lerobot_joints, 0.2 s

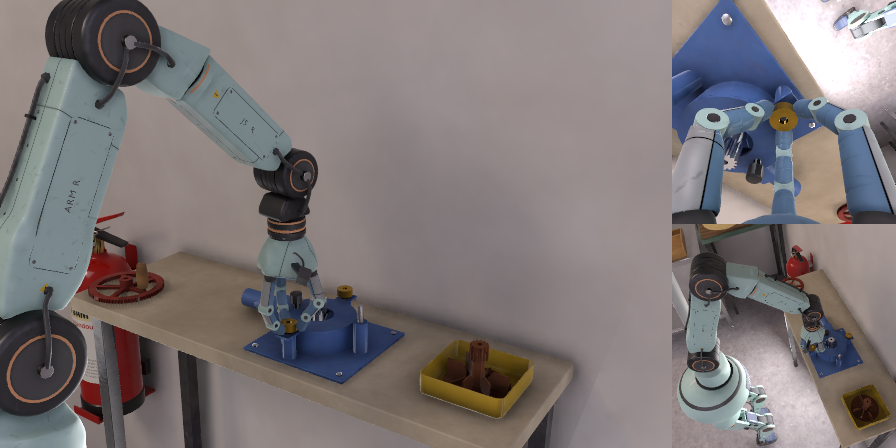R joints 10 11 115 1 47 -124, 404 -68 69, 0 0 -100, -39 92 0, 22, tips 0 -20 146, 17 9 146, -16 9 146. Torso joints 296. Base. Camera -453 -739 606, 78 53 -32, 56 -83 0
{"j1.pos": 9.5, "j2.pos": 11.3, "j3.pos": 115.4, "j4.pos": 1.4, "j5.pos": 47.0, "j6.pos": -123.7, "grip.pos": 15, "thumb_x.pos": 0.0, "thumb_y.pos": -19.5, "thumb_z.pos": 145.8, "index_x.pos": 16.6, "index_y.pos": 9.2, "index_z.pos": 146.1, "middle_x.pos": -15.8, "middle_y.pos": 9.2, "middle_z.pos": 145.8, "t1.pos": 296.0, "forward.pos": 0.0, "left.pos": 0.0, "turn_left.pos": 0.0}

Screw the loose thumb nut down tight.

{"j1.pos": 9.6, "j2.pos": 11.3, "j3.pos": 115.4, "j4.pos": 1.5, "j5.pos": 47.0, "j6.pos": -95.8, "grip.pos": 5, "thumb_x.pos": 0.0, "thumb_y.pos": -5.5, "thumb_z.pos": 138.8, "index_x.pos": -2.4, "index_y.pos": -0.8, "index_z.pos": 135.1, "middle_x.pos": 1.2, "middle_y.pos": -0.8, "middle_z.pos": 135.8, "t1.pos": 296.0, "forward.pos": -0.2, "left.pos": -0.2, "turn_left.pos": 0.0}
